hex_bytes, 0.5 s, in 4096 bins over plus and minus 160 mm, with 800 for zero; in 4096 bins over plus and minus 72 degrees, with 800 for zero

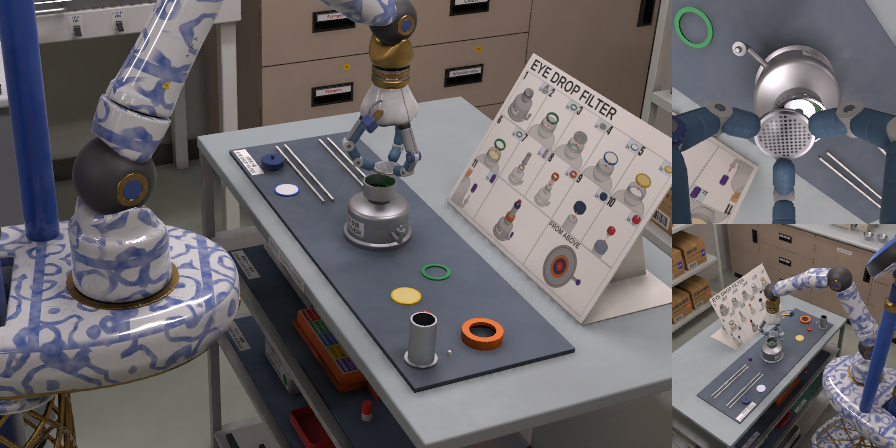R 102 809 1625, 1 100 -1, -60 1 80, 40, tips 0 -28 133, 25 14 132, -24 14 133. Base. Camera 949, 1 49 87, 100 -2 0

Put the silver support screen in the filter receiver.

80A8AF7D27F57FD7EBD2F800800800800800800800800800800800800
